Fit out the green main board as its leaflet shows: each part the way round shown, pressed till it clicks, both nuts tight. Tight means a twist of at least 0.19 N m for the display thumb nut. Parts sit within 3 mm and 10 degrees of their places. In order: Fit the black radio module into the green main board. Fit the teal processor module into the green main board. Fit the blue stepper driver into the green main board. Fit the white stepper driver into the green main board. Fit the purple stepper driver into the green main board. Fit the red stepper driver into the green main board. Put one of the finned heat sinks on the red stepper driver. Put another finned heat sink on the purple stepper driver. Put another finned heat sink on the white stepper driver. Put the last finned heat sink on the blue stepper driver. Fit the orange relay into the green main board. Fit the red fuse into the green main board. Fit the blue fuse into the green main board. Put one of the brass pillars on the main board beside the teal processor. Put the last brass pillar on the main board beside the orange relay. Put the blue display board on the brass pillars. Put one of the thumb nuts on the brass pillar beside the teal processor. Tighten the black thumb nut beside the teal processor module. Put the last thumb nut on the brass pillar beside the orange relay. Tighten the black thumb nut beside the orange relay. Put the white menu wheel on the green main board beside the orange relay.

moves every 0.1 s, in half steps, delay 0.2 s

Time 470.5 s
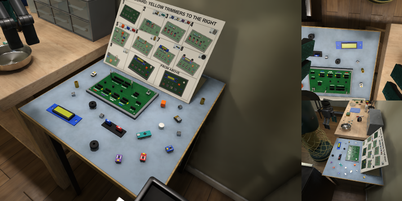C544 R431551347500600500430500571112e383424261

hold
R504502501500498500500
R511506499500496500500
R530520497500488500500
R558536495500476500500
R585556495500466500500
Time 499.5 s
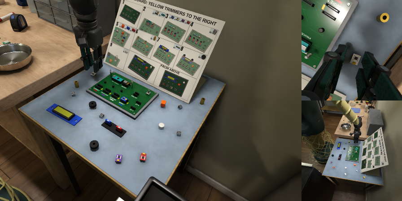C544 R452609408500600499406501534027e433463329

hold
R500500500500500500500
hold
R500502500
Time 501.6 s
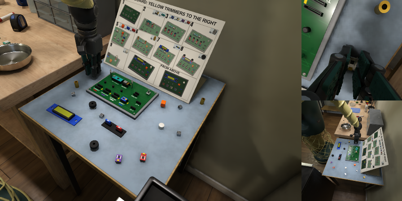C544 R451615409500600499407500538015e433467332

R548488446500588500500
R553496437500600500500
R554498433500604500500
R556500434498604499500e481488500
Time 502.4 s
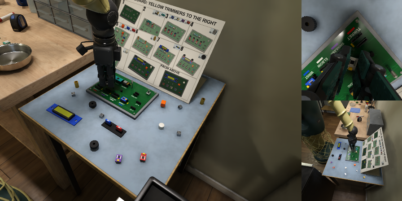C544 R471609384499600500513501599015e424457329

R522506475498540499500
R507510490498516499500
R501508498
hold
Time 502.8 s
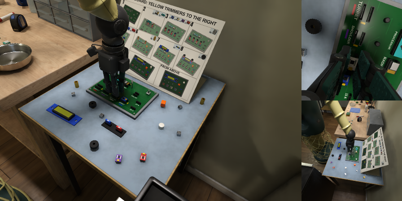C544 R478610377498600500554501584015e422456330

hold
hold
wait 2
R500500500
R500502500
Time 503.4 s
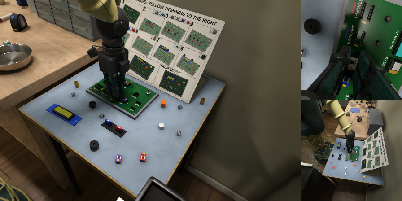C544 R478610376498600500554501584015e422457331

R500506500
R500510500
R500514500
R500514500
R500514500
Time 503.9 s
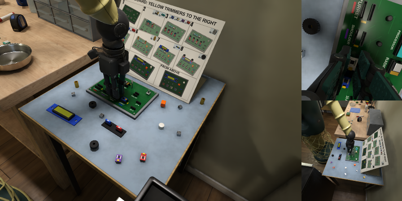C544 R478612376498600500554501584015e423458331

R500514500
hold
hold
R500502500
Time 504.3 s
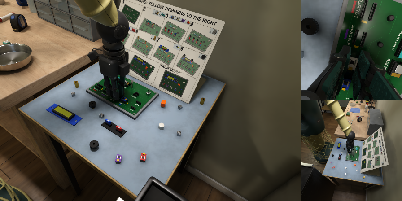C544 R478613376498600500554501584015e423459332

R500498500
R500496500
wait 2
R500496500500500500514
R500496500500500500506
hold
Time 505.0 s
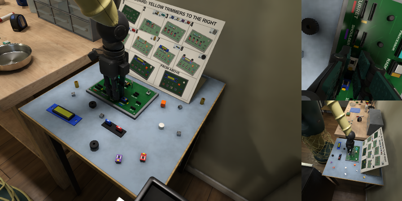C544 R478613376498600500554501584015e423459332

hold
hold
hold
R499490497
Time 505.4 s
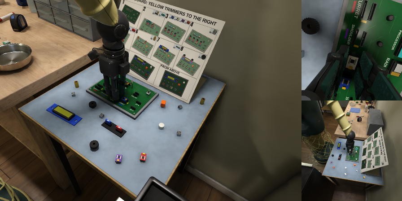C544 R478612376498600500554501584021e423458331

R499474496500496500500
R502472480500480500500
R508484452500454500500
R514496427500428500500
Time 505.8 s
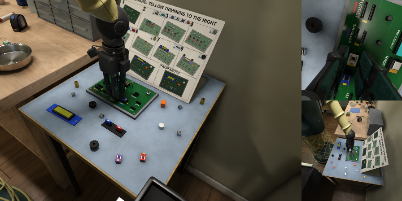C544 R478609376498600500552501586021e422457330

R518498407500410500500
R516498400500402500506
R517498398500400500500e571486380
R517500398497398501500e566492374
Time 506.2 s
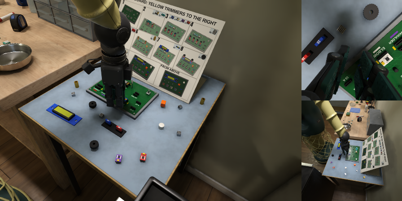C544 R481608362499600499507501600021e431452314

R517502397497398501500e560498374
R519500397500398500500
R519498399500400500500
R516502409498410499500
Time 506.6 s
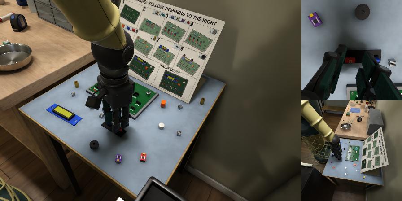C544 R484608340499600499436500577027e445450287

R513508424498426499500
R509514450498450499500
R503522476498476499500
R500520494498492499500
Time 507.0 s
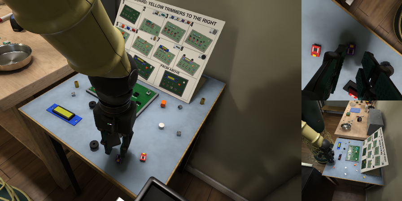C544 R488609319500600500401500517027e454452261

R499510502
hold
hold
hold
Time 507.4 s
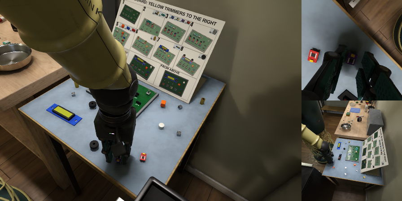C544 R488612317500600499400501510027e456454259

R500500500
hold
R500502500
R500508500
R499516502500498500500
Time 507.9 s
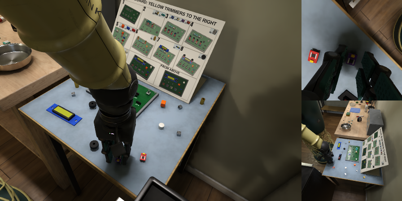C544 R488612317501600499400501510027e456454260

R500520500
R500516500
R500510500
hold
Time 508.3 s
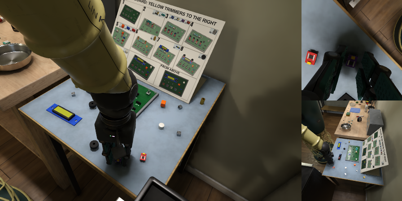C544 R489615317500600499400501509027e457456261

hold
R498500499500500500479
hold
hold
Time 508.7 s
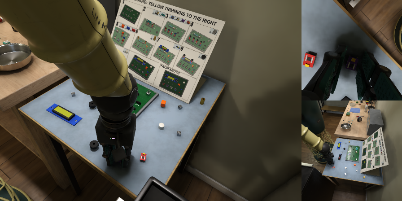C544 R489616317501600499400501509027e458456262

hold
hold
hold
R498476506500498500500e494492479
R495454517500494500500
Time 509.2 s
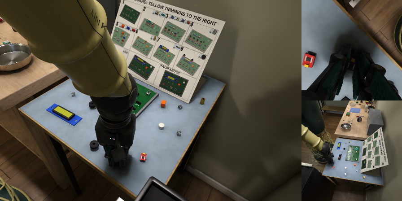C544 R488617317500600499400501509015e458456262

R485450548500478500500
R474464584500460500500
R466482615500446500500
R462496629500438500500
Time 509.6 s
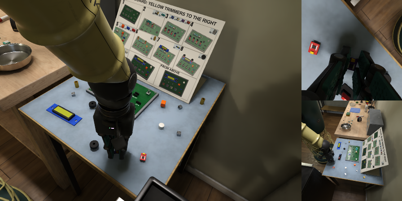C544 R487609321501600500400501502015e456454259

R461500632502436501500e527538563
R459500634502434501500e529542563
R459500634502434501500e525544568
R459502632502436501500e519546573
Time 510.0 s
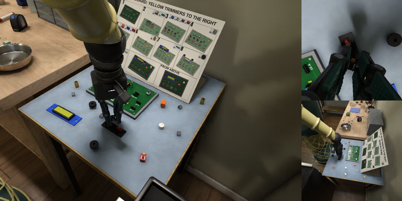C544 R481607344501600499406501465015e459458272

R465502615502444501500
R474504590502456501500
R483512554502474501500
R494520521
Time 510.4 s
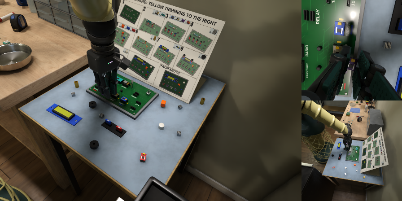C544 R472607372501600499433500426015e463467287

R499514504502498501500
hold
hold
R501502498
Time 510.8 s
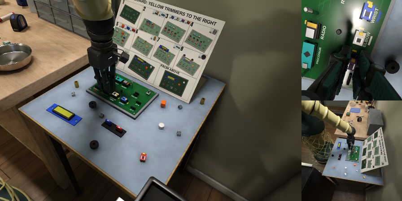C544 R470610382501600500446500416015e464471293

R501504498
R501506498
R500508500
R500512500
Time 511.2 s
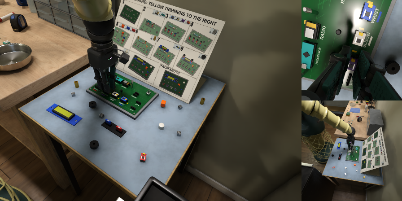C544 R470610382501600500446501416015e464472293

R500516500
R500516500
R500514500
hold
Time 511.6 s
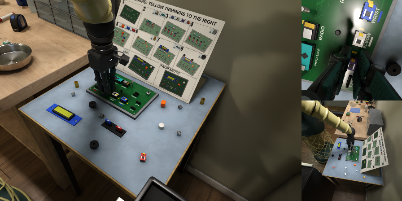C544 R470611382501600500446501416015e465472294

hold
R500502500
R500498500
hold
hold
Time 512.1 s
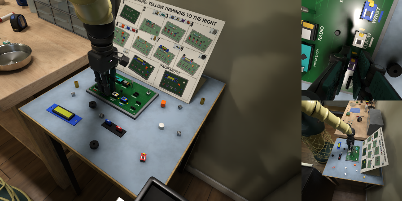C544 R470612382501600500446501416015e464472294

R500496500500500500514
R500496500500500500506
hold
hold
R501492498
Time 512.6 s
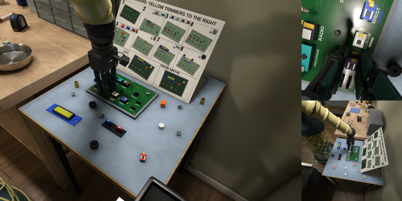C544 R470612382501600500446501416022e465472294

R501476496500502500500
R510472480500512500500
R525482453500526500500e502482459
R542496425500540500500e504480445
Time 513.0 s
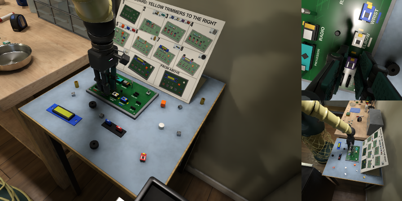C544 R470611381501600500446501416021e464471292

R557500403500550500500e499476435
R560500393500556500506e496476432
R561498389498560499500e494476431
R563498390498560499500
